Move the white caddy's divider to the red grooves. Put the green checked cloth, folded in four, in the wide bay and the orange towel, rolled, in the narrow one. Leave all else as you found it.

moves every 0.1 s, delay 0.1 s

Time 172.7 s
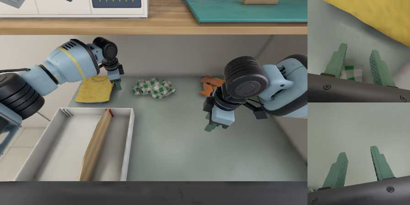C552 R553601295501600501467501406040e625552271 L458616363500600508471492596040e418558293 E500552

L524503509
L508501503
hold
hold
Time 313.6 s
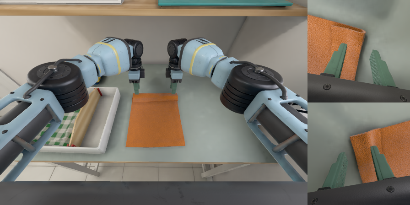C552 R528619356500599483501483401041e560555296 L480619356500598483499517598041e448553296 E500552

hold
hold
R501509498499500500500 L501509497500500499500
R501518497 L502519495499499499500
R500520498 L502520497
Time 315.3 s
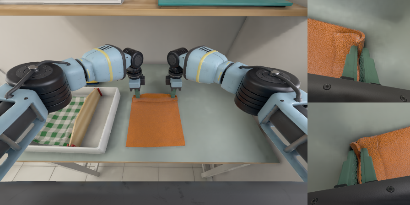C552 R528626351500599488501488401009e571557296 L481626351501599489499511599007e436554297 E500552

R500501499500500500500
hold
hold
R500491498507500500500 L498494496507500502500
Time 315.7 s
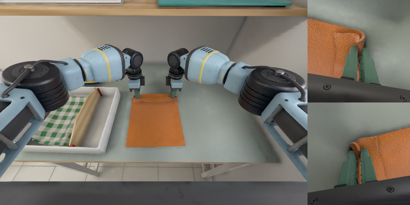C552 R529626351500599489501489401009e573557295 L481626351501599490499510599006e435553297 E500552

R500481496515500500500 L497486493515500502500
R501479492519500500500 L497482490519500501490
R500483489520500500500 L499484488520500501500
R500488487521500500500e531484492 L500488487521500501500e474477493
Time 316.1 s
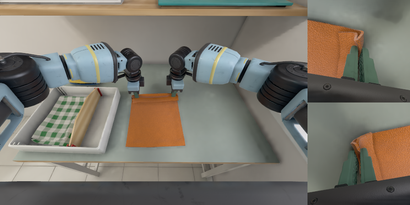C552 R529620349500600508501508400008e585552294 L480621348499600508499492600005e424547296 E500552

R500492486521500500500 L500492485521500500500
R500496484521500500500 L500496484521500500500
R500501483522500500500 L499501483522500501500
R501505484522500500500 L500505484522500501500
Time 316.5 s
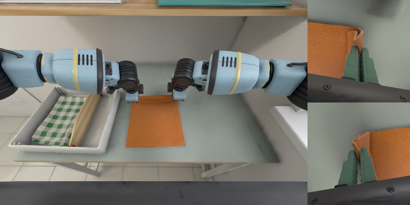C552 R529616342500592539501539408008e597547291 L480617341499592539499461592005e414539293 E500552

R501509485521500500495 L500509486521500500500
R500514487518500500500 L500513487518500500500
R500515489514500500511 L500515489514500500512
R500509493508500500500 L501509494509500500500
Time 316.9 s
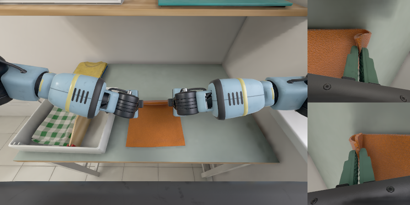C552 R529621335499574567501567426009e601555288 L480622334499574567499433574007e413547293 E500552

R500502496502500500504 L501501496503500500506
R500492492498500500500 L500492491498500500500
R500486486495500499508 L500487486495500500508
R500486490487500499500e501480502 L500486490487500500500e496480498
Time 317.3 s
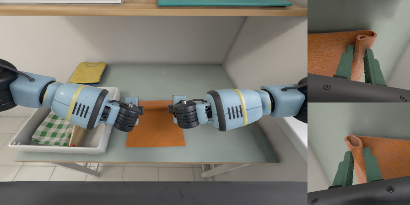C552 R529621332499572570501570428019e602555288 L480622331499572570499430572019e413547293 E500552

R500490498478501500509 L499489498478500501509e496478498
R500492505472501500500 L499492506472500500500e493493497
R499495508469500500504 L500495509469500500504e500501500
R498497512469500501500 L500499512469500499500
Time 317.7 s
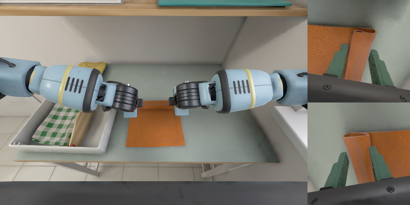C552 R529616330501589546501546411036e601547289 L480617330498589546499454589036e410541292 E500552

R499500515469500501500 L501500515470500499500
R500502516473500501500 L500503516473500499500
R499504514478500500500 L501504515478500499500
R500504513481500500500 L500504514481500500500
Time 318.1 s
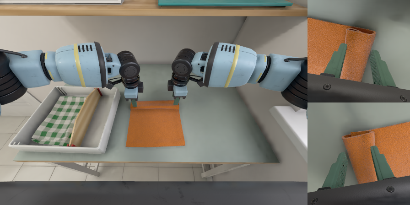C552 R529615337500600503501503400040e591547292 L480617336499600503499497600040e417544294 E500552

R500503512483500500500 L500503513483500500500
R500502508490500500500 L500502508490500500500
R500501503497500500500 L500501503497500500500
L499499500
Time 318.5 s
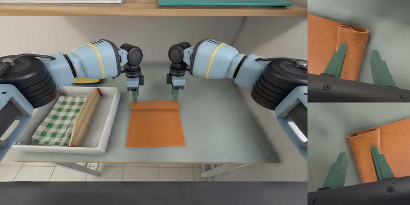C552 R528617341500598479501479402040e578551295 L480618341500598479499521598040e430549296 E500552

hold
R501502501 L499502500
R501511500502500500500 L500510500501500500500
R501521500503499500500 L501518499502499499500
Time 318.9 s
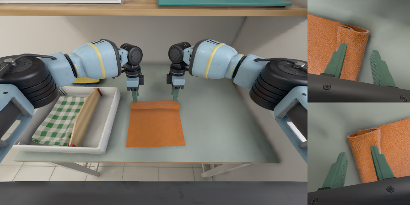C552 R529617342500598479501479402040e578551295 L480618341500598479499521598040e430550296 E500552

R500522500 L501521499502499499500e498507499
R500518500501500499492 L500518500501499500492
R500510498 L500509499501500500500
R500503496502500500492 L500502497502500500484
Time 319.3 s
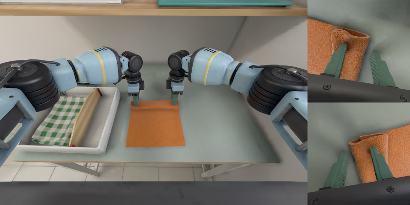C552 R529626342501598482502482402033e578556295 L480626341500598481498519598041e429553296 E500552

R500500496 L500500496503500500500
R500500497502500500490e507495499 L500501495502500500477
R500501496502500500500 L500501497502500500500
R500501496502500500492 L500501497503500500491
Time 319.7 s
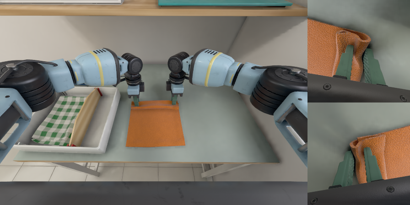C552 R529625340501599485502485401017e580555295 L481626339501599484498516599018e427552296 E500552

R500501496502500500500 L500501496
R500502494502500500500 L499501496502500500495
R501503494502500500500 L499501496502500501495
R501503495 L499501496502500501500
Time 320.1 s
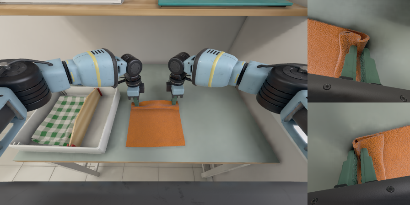C552 R528624339500599489502489401008e584553294 L481626338501599488498512599009e424551296 E500552

R501503497500500500500 L500501497
R501503499500500500495 L500501498
L500501499500500500500
hold
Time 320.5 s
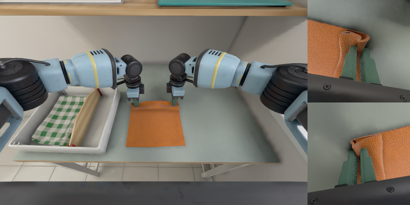C552 R529624338500599490502490401006e585553294 L481625337500599490498510599009e423550295 E500552

hold
hold
R501494496506500500500 L500492496506500500500
R501486491512500500500 L500484492512500501500
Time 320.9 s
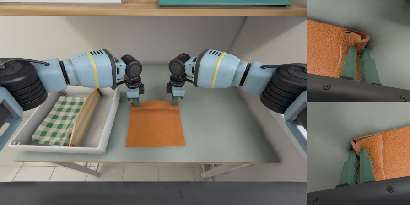C552 R529624337500600491502491400005e585553294 L481625336500600491498509600009e423550295 E500552

R501483487516501500500 L500482488515500501500
R501486485518501500500 L500486486517500500500e480481494
R500491485519500500500 L500491485519500500500e483482494
R500495485520500500500 L500495484520500500500
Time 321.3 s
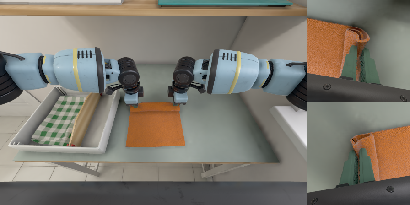C552 R529618331500599516501516401005e596547291 L480619331500599515498485599008e414543293 E500552

R500500485521500500500 L500499485521501501500
R500503486521500500500 L500503487521500501500
R500505488521500500500e504506498 L500505488521500500500
R501507490521500500500 L500507490521500500500
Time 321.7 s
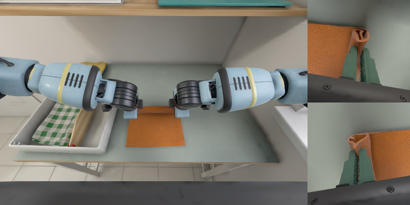C552 R529618325500589546501546411005e602547288 L481619324499589546499454589008e410540292 E500552

R500509492521500500500 L500509493521500500500
R500509494520501500512 L501510494520501500509
R500505496513501500500 L501505496513501500500
R500500497505500500512 L500499497
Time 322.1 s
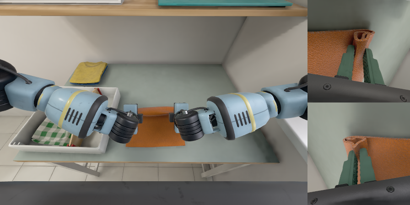C552 R529622321500572569500569428013e601554288 L481623321500572569500431572017e412547293 E500552

R500493493500500500500 L500493493499500500500
R500489487496500500506 L500488487496500500507e500489500
R500488485491500499500e502485501 L500488485491500501500
R500490485486500499510 L500490485486500501511
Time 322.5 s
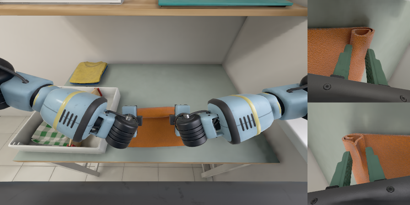C552 R529618316500575566500566425025e602551288 L481618316500575566500434575024e412544293 E500552

R500492485479500500500 L500493485479500500500
R500495483474500500507 L500495483474500500506
R500498477472500501500 L500497478472500499500
R501502470471500501500 L499501470472500499503
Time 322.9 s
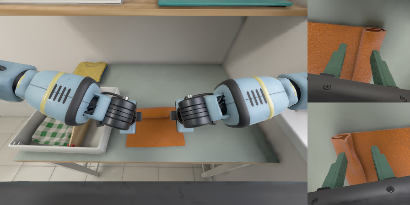C552 R529615310500591541501541409042e603546288 L481616309499592540500460592041e409540291 E500552

R501506462471500500500e502499499 L498505461472500500500
R502508459474500500500 L497507458474500500500
R502506473484500500500 L498505473483500500500
R501503490494500500503 L499502491
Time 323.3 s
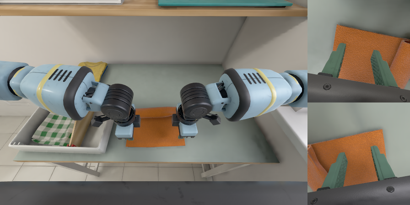C552 R530618294500600503501503400042e605546287 L480618294500600502500498600044e406541290 E500552

hold
hold
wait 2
R498508496 L499511498e501503501
R496516492500501499500 L499520496
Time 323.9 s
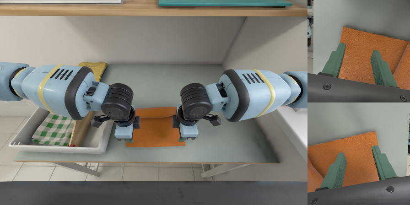C552 R530618293500600500501500400045e605548287 L480618293500600500500500600044e406542290 E500552

R497518494 L499521497
R499515498 L499516500
R501510499 L500510500
hold
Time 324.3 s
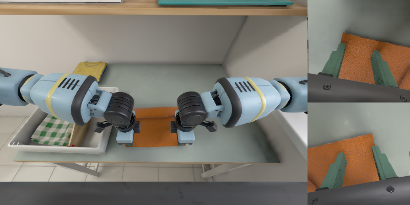C552 R529624291501600500500500400045e604551287 L479625292500600500500500600044e407546290 E500552

L500500500
hold
hold
R500502500 L500502500
R500504500 L500503500
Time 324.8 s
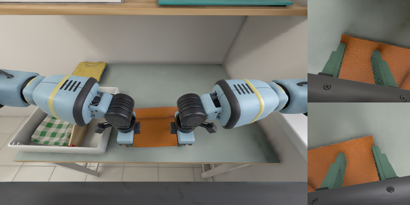C552 R529625291501600500500500400045e604552287 L479626292500600500500500600044e407546290 E500552

R500504500 L500504500
R500504500 L500504500
R500505500 L500504500
R500504500499500500492 L500504500500500500492
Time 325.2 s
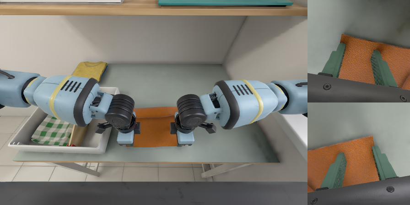C552 R529626291501600501500501400045e604552287 L479627292500600500500500600044e407547291 E500552

hold
R500503499500500500490 L500503501500500500490
R500503498500500500492
R500503498499500500490 L499503502500500500490
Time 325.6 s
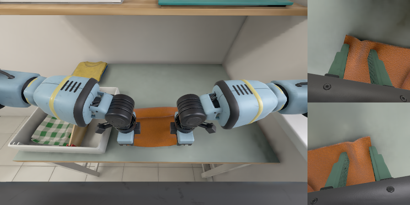C552 R529626291501600501500501400035e603552287 L479627292500600500500500600033e407546291 E500552

R500503498
R500503498499500500490 L500503502500500500493
R500503497
R501503497500500500493 L499503502500500500493
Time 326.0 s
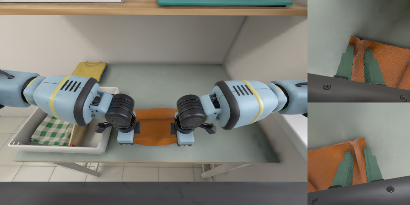C552 R529626290501600500500500400017e603552287 L479627293500600500500500600017e407546291 E500552

hold
R501503498499500500495 L499503502500500500495
R500503497499500500495 L499503502500500500495
L500503503
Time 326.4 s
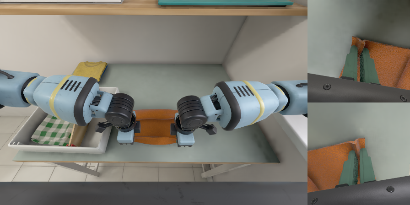C552 R529626290500600501500501400006e604553287 L479627293500600500500500600006e407547290 E500552

R500503497
hold
R501503498499500500490 L499503502500500500490
hold
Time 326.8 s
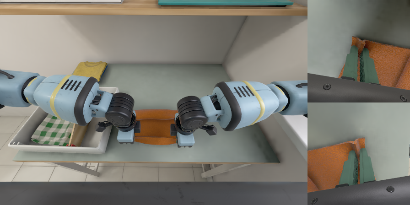C552 R529626290500600501500501400005e604553287 L479627293500600500500500600005e407547290 E500552

hold
R501493508498500499500 L500492508
R501482519 L500482514
R500476526498500500500 L500477518500500501500
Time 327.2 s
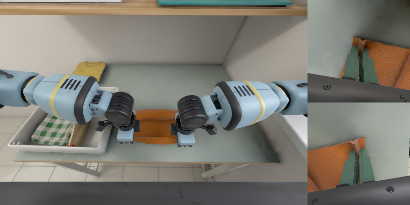C552 R529625291501600500500500400005e604552287 L479625294500600500500500600005e406546290 E500552

R500477526497500500500 L500477520498500501500
R500478528496500500500 L500477524496500500500
R500480530494500500500e493488503 L500480528494500500500e505489502
R500485531493500500500e489491505 L500486530493500500500
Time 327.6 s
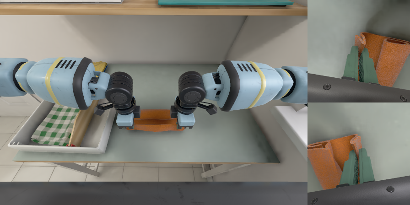C552 R529615302501600496500496400005e603547288 L479615303500600497500503600005e407541290 E500552

R500491531492500500500e486498506 L500491531492500500500
R500500530491500500500e483504507 L500500530491500500500
R500505528492500500500 L500505529492500500500
R501510524492500500500 L500510524492500500500
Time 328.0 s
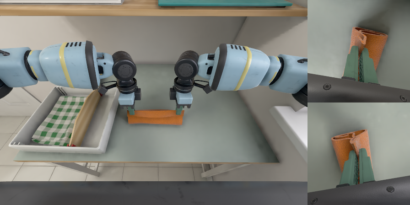C552 R529612318501598482500482402005e595547291 L479612319500599483500517599005e414542293 E500552

R500511520493500501500 L500511520493500500500
R500513516494500500500 L500514517493500500500
R500514515494500500500 L500514515494499500500
R500515514494500500500 L500514514494500500500
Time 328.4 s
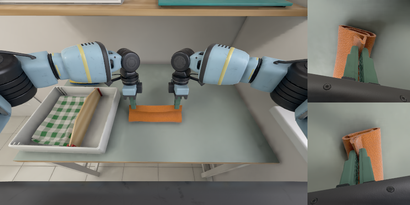C552 R529616326500596472500472404005e588550293 L479616326500596473500527596005e420547295 E500552

R500514514494500500510 L500513514494500500510
R501509510497500499505 L500509510497500501505
R500504506499500500507 L500504506499500501507
R500501504500500500500 L500501505
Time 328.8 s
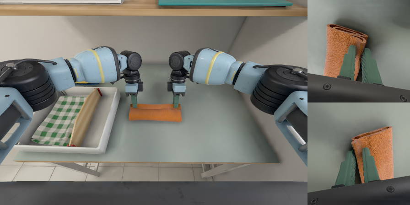C552 R529621331500593464500464407009e580555294 L479622332500594466500534594009e428552296 E500552

R500501505501500500513 L500502506501500500508
R500503513504500500500 L500504513504500500500
R500505522507500500500 L500505521508500500500
R500506526508500499500 L500505525509500500500
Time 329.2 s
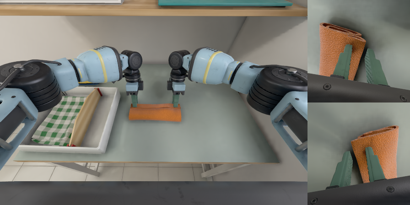C552 R529622335500594467500467406024e578555295 L479623336499595468500532595024e431553296 E500552

R500506526509500500510 L500505526508500500510e513499501
R501502524509500500500 L500502525508500500500
R501495522509500500528e495492502 L500495522508500500528
R500482512509500500500e509483501 L500482512509500500500
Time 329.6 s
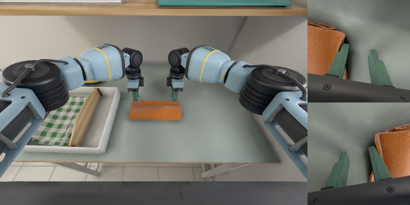C552 R529624346500598478500478402034e573556295 L479624347499598480500520598034e436553297 E500552

R499473500509500500529 L500473500510500500530
R500479485508500500500 L500478485508500500500
R500491473505500500515 L500491472505500500516
R500497468504500500500 L500498467504500500500e472488495
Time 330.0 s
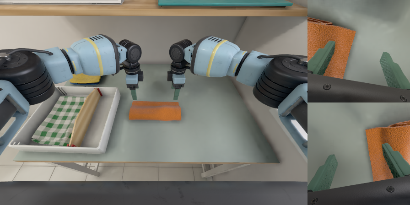C552 R529615346500600492500492400077e581548295 L479616347499600493500507600078e428546296 E500552

R500498467503500500515 L499498467503500500514
R500498466503500500500 L500498466503500500500
R500499469503500500500e518493494 L500499469503500500500
R500499481 L500500481
